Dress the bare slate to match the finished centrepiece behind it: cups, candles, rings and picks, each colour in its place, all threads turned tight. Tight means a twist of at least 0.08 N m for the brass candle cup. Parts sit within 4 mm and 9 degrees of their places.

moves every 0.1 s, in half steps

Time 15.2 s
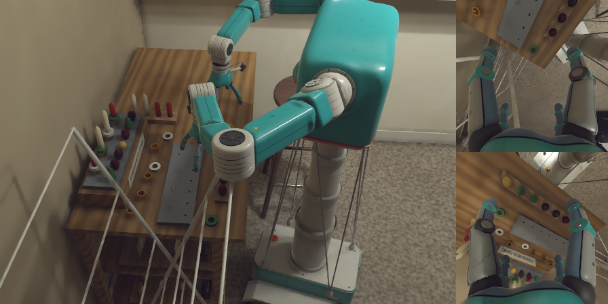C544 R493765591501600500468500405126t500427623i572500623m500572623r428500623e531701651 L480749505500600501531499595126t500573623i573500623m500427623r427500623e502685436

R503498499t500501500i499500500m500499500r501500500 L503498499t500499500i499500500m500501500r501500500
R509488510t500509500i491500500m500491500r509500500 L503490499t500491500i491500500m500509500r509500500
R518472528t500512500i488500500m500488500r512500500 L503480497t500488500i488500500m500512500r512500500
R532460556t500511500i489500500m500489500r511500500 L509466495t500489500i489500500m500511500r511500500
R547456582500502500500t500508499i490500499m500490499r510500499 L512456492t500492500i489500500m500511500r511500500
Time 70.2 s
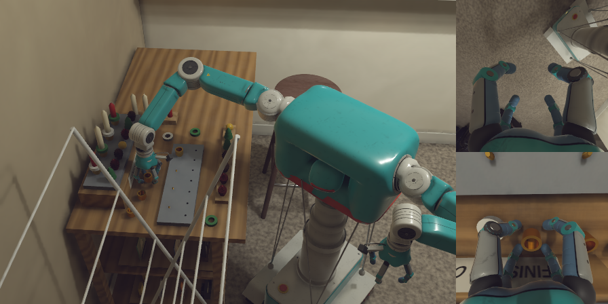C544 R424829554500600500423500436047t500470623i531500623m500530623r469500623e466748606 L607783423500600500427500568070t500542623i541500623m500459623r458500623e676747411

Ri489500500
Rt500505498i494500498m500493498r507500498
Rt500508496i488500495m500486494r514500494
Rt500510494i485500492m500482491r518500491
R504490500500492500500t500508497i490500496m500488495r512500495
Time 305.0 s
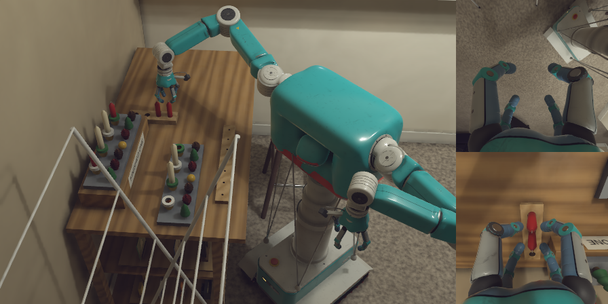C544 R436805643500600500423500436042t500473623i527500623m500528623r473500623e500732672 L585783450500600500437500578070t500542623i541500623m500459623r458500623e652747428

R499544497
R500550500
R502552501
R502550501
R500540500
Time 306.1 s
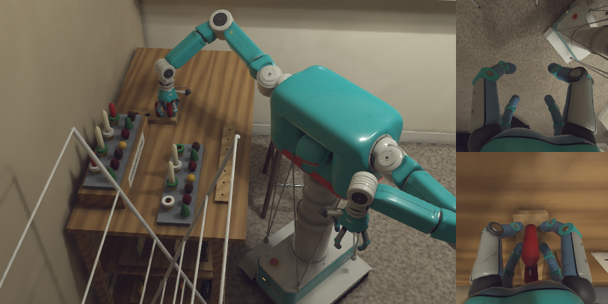C544 R436822643500600500423500436042t500473623i527500623m500528623r473500623e494734669 L585783450500600500437500578070t500542623i541500623m500459623r458500623e652747428

hold
Rt500508500i493500500m500492500r507500500
Rt500511500i489500500m500489500r511500500
Rt500511500i489500500m500488500r511500500
Rt500502499i497500499m500496499r503500499
Rt500508497i488500495m500488495r512500495
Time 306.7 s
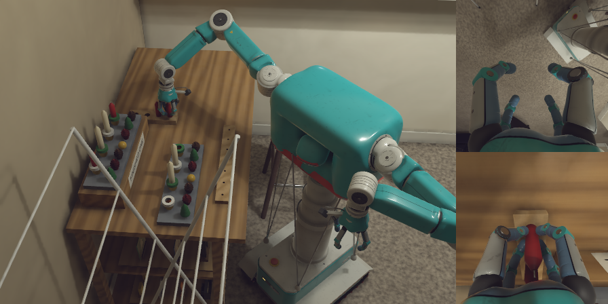C544 R436822643500600500423500436021t500483622i517500622m500517623r482500622e494734669 L585783450500600500438500578070t500542623i541500623m500459623r458500623e652747428

Rt500501500i499500500m500498500r501500500
Rt500507497i490500496m500489496r510500496
Rt500513493i482500490m500481490r519500490
Rt500517490i477500485m500476484r524500485
Rt500516491i478500486m500477485r522500486
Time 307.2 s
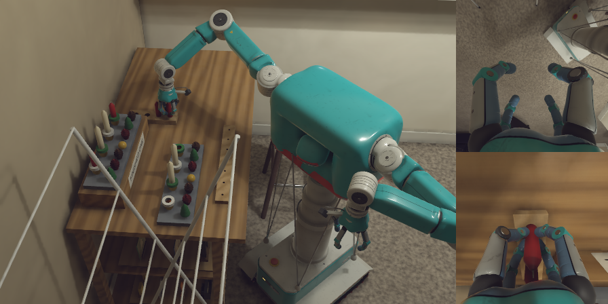C544 R436822643500600500423500436015t500485622i514500621m500514622r485500622e494734669 L585783450500600500438500578070t500542623i541500623m500459623r458500623e652747428

R500484500i478500487m500478486
R502462501
R505448489
R509446469498502499500
R514452443498506499500
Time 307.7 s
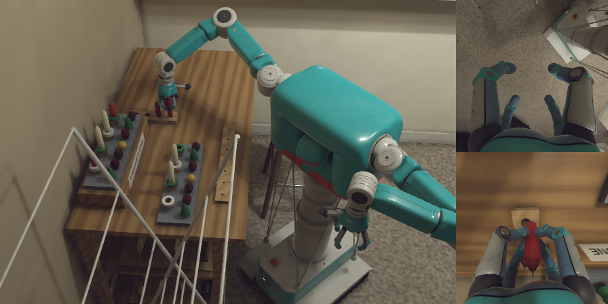C544 R437811638500600500422500437015t500485622i514500621m500514622r485500622e497733671 L585783450500600500437500578070t500542623i541500623m500459623r458500623e652747428

R521460413500508500500
R525466393500508500500
R528474388500510500500
R529480386500510500500
R529484386500510500500
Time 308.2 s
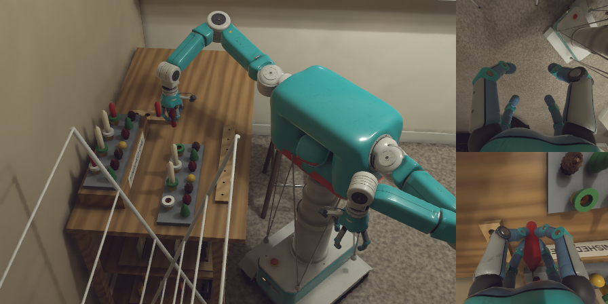C544 R444804609500600500417500444015t500485622i514500621m500514622r485500622e489734665 L585783450500600500438500578070t500542623i541500623m500459623r458500623e652747428

R528488388500510500500
R527490389500510500500e443506442
R524496406498508499500
R517502431498506499500
R513506462
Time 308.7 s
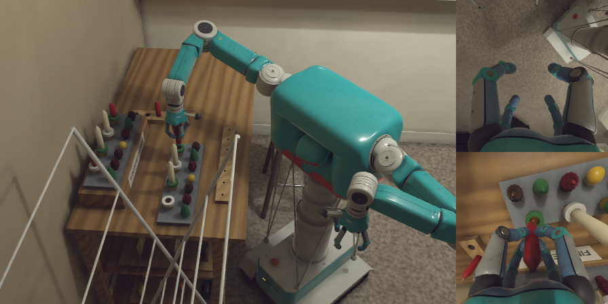C544 R450804584500600500413500451015t500485622i514500621m500514622r485500622e476736652 L585783450500600500438500578070t500542623i541500623m500459623r458500623e652747428

R505502485
hold
hold
hold
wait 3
R501498503
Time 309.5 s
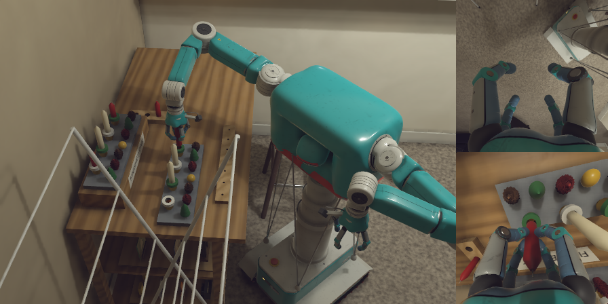C544 R451804583500600500413500451015t500485622i514500621m500514622r485500622e475737650 L585783450500600500437500578070t500542623i541500623m500459623r458500623e652747428

hold
hold
hold
R500498500499500502500
R500502500
R499506502498500504500
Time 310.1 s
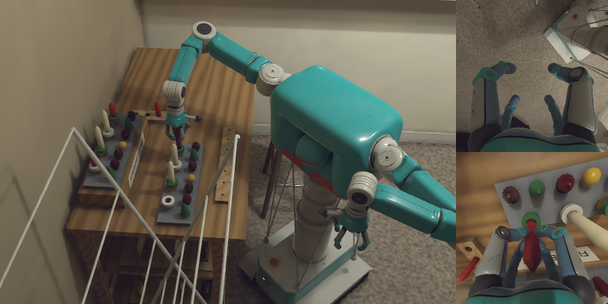C544 R450805583499600499413499451015t500485622i514500621m500514622r485500622e475737650 L585783450500600500438500578070t500542623i541500623m500459623r458500623e652747428

R501506503
R501506503499500502500
R500506500
R500506500
R500504500500502500500
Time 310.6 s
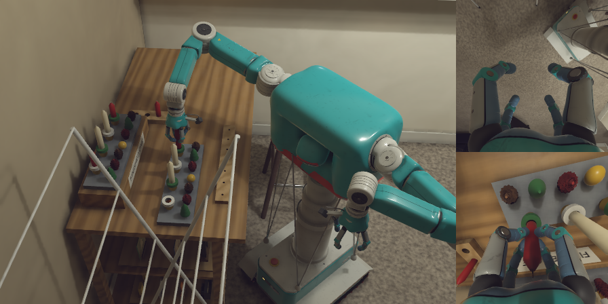C544 R450807583498600499413497450015t500485622i514500621m500514622r485500622e475738651 L585783450500600500438500578070t500542623i541500623m500459623r458500623e652747428

R502502501500506500500
R502502501500508500500
R502504501500510500500
R500506500500512500500
R500506500500514500500
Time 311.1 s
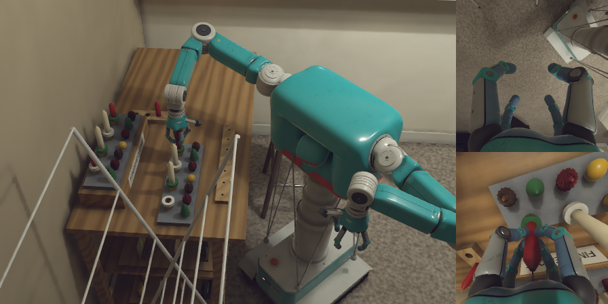C544 R450809583498600499409498458015t500485622i514500621m500514622r485500622e475738650 L585783450500600500438500578070t500542623i541500623m500459623r458500623e652747428

R501506503500516500500
R501508503499516502500
R502508501499516502500
R502508501500514500500
R500508500500512500500
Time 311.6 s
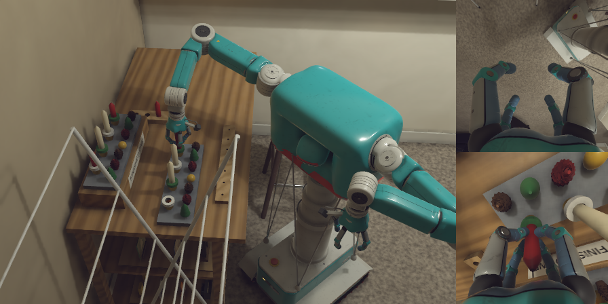C544 R450812583497600499404497471015t500485622i514500621m500514622r485500622e474739650 L585783450500600500437500578070t500542623i541500623m500459623r458500623e652747428

R500506500500508500500
R502506501500504500500
R502508501
R500508500
R500506500
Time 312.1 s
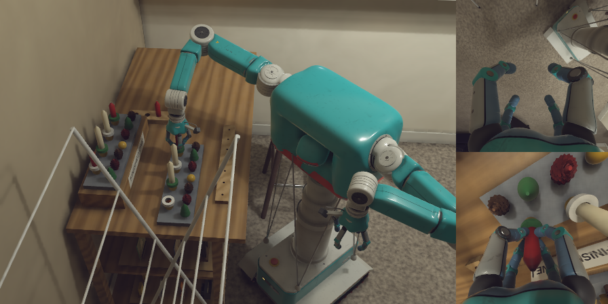C544 R450815583497600499403497475015t500485622i514500621m500514622r485500622e474740649 L585783450500600500438500578070t500542623i541500623m500459623r458500623e652747428

R502504501
Ri479499488r522499487
hold
R500498500
hold
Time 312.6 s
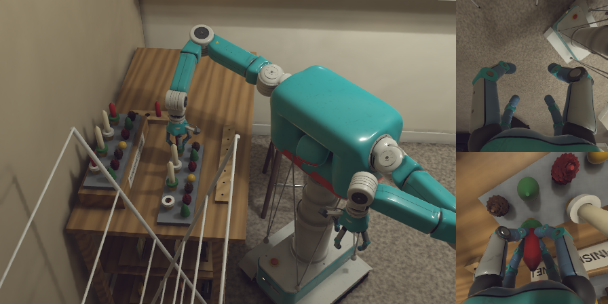C544 R450815583497600499403497475015t500485622i514500622m500514622r485500622e474740649 L585783450500600500438500578070t500542623i541500623m500459623r458500623e652747428

hold
Rt500508496i489500494m500488494r512500494
Rt500501500i499500500m500499500r501500500
Rt500498500i501500500m500501500r499500500
Rt500497500i503500500m500502500r498500500
Rt500496500i503500500m500503500r497500500
Rt500492500i509500500m500509500r492500500
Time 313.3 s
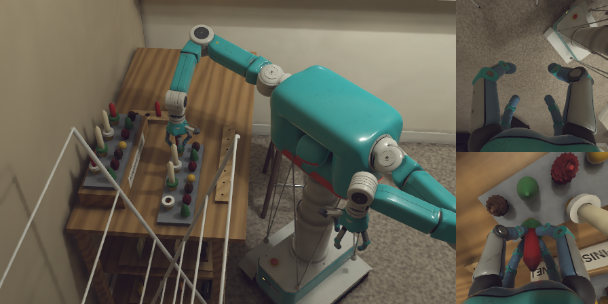C544 R450816583497600499403497475023t500481622i518500622m500517622r482500622e474740649 L585783450500600500438500578070t500542623i541500623m500459623r458500623e652747428

Rt500492501i509500501m500510501r490500501
Rt500493501i508500501
Ri505500501
Rt500498500m500503500
R502484501
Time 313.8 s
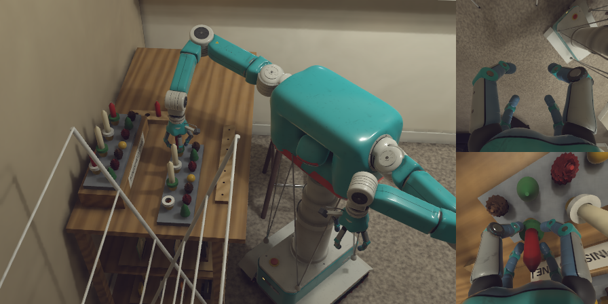C544 R450815583497600499403497475041t500473623i527500623m500527623r473500623e474740649 L585783450500600500438500578070t500542623i541500623m500459623r458500623e652747428

R502458501
R501432503
R500414504
R493416521
R479432548
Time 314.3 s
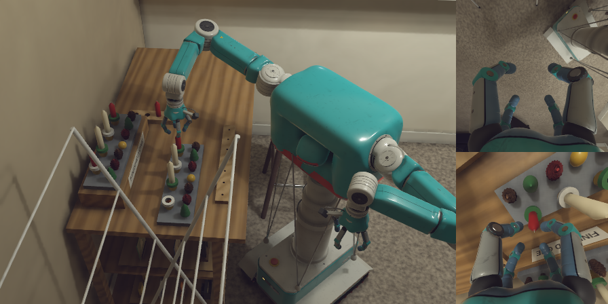C544 R449797586497600499403497475042t500473623i527500623m500528623r473500623e477736653 L585783450500600500437500578070t500542623i541500623m500459623r458500623e652747428

R466456577501500498500
R458476600
R454494609501500498500
R452504612
R451512612
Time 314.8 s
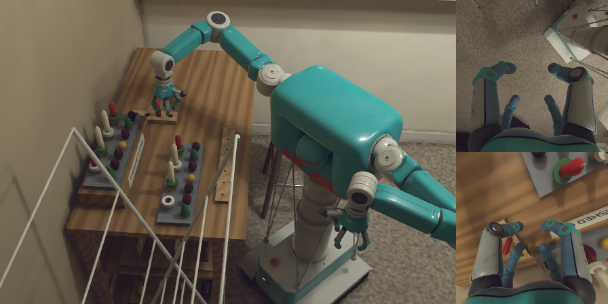C544 R437793614499600499403499475042t500473623i527500623m500528623r473500623e488734664 L585783450500600500438500578070t500542623i541500623m500459623r458500623e652747428

R451516610501500498500
R452522608
R454526604
R463526589
R474524565
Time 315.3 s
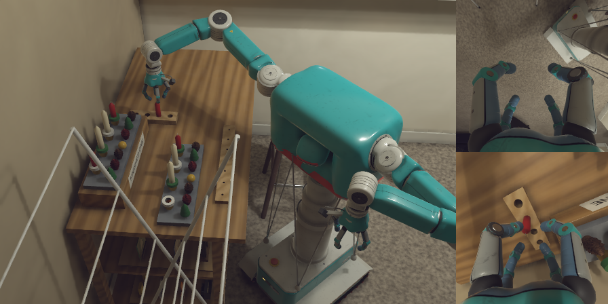C544 R425800641500600500403500475042t500473623i527500623m500528623r473500623e492734667 L585783450500600500438500578070t500542623i541500623m500459623r458500623e652747428

R484516537
R493506516
hold
hold
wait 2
R501498498
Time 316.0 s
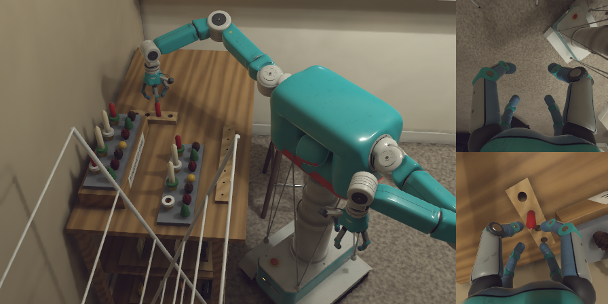C544 R423802644499600500403499475042t500473623i527500623m500528623r473500623e491734667 L585783450500600500437500578070t500542623i541500623m500459623r458500623e652747428

hold
R501498498
hold
hold
hold
R502514501
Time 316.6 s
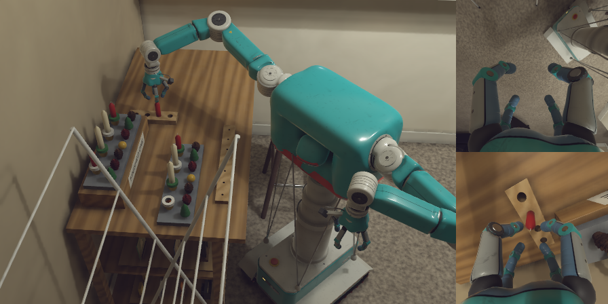C544 R423802643499600500403499475042t500473623i527500623m500528623r473500623e491734667 L585783450500600500438500578070t500542623i541500623m500459623r458500623e652747428

R504534502
R504546502
R502550501
R500550500
R500550500
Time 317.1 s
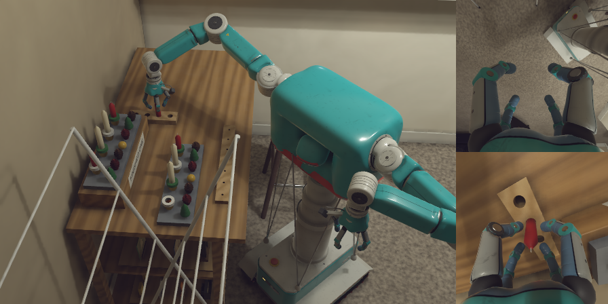C544 R423816644499600500403500475042t500473623i527500623m500528623r473500623e489736665 L585783450500600500438500578070t500542623i541500623m500459623r458500623e652747428

R500540500
R501528503
R502514501
hold
R500498500
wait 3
Rt500508500i492500500m500492500r508500500
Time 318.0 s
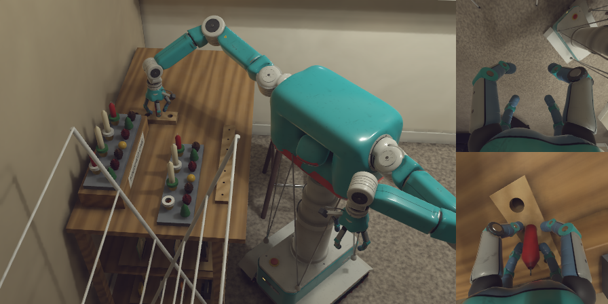C544 R423822644499600500403499475042t500473623i527500623m500528623r473500623e487738664 L585783450500600500437500578070t500542623i541500623m500459623r458500623e652747428

Rt500512500i488500500m500488500r512500500
Rt500512500i488500500m500488500r512500500
Rt500503499i495500498m500495498r505500498
Rt500508496i487500494m500487494r513500494
Rt500513493i480500489m500481490r520500489
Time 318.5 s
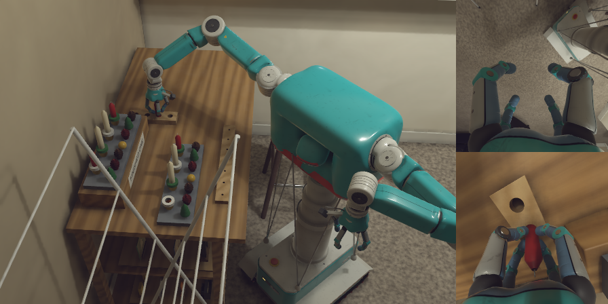C544 R423822644499600500403499475019t500484622i516500622m500516622r484500622e487738664 L585783450500600500437500578070t500542623i541500623m500459623r458500623e652747428

R502484501t500516492i477500487m500478488r523500487
R502458501t500516491i477500486m500477487r523500486
R501434494i477500486r524500486
R498422479501500498500r523500486
R496424455499498497500t500515492i478500487m500478487
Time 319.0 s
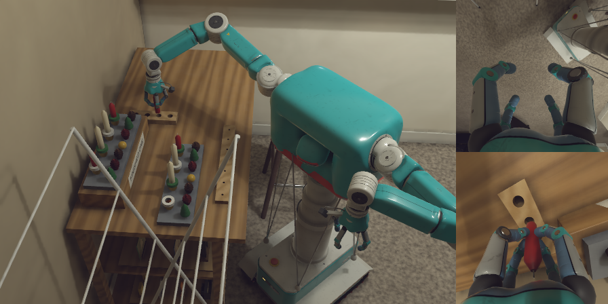C544 R423809642500600500403500475015t500486622i514500622m500515622r485500622e489736666 L585783450500600500437500578070t500542623i541500623m500459623r458500623e652747428

R493430422
R491438397500496500500m500479487r522500487
R493446388502494501500
R496454385t500514492i479500488m500480488r521500488
R499458384500496500500
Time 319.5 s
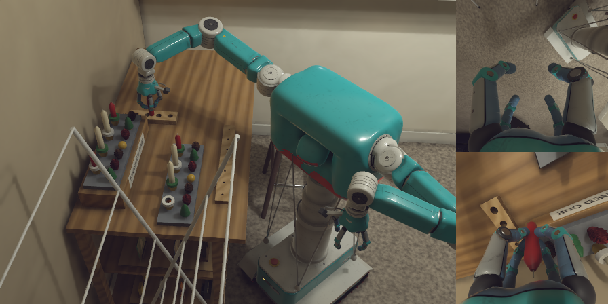C544 R421794615500600500404500471015t500486622i514500622m500515622r485500622e480737657 L585783450500600500438500578070t500542623i541500623m500459623r458500623e652747428

R502462381498494499500t500513493i480500489m500481489r520500488
R507466381e454498431
R511470380500496500500
R514472379500494500500i481500489m500482490r520500489
R518478379r519500489
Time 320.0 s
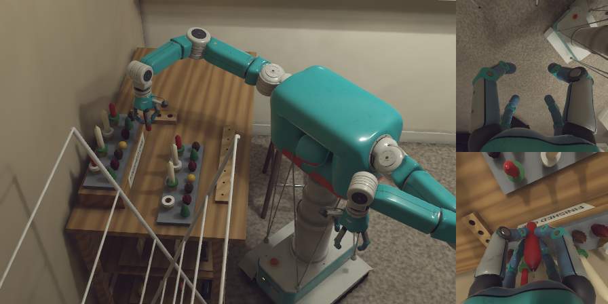C544 R424786582500600500406500467016t500486622i514500622m500515622r485500622e468738638 L585783450500600500437500578070t500542623i541500623m500459623r458500623e652747428

R523482379499496502500t500512493
R527486379499494502500
R531490380500494500500e480498406
R533496381500496500500e487498405
R537504381500496500500e494500401
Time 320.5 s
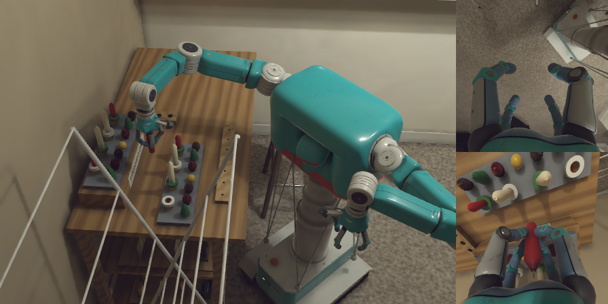C544 R431783548500600500407500463016t500486622i514500622m500515622r485500622e462738613 L585783450500600500437500578070t500542623i541500623m500459623r458500623e652747428

R542516385498496499500
R545526389497494501500
R542544400
R537564416500496500500
R528572442
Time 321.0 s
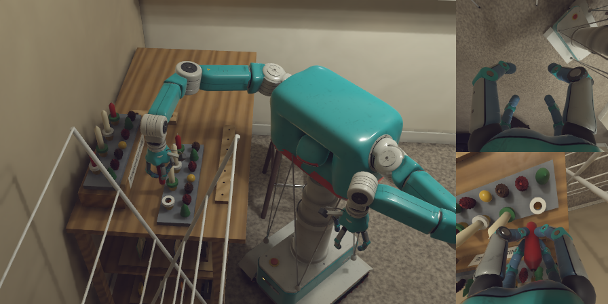C544 R441792522500600500409500459016t500486622i514500622m500515622r485500622e463743589 L585783450500600500437500578070t500542623i541500623m500459623r458500623e652747428

R516564470
R507542490
R503516499
hold
hold
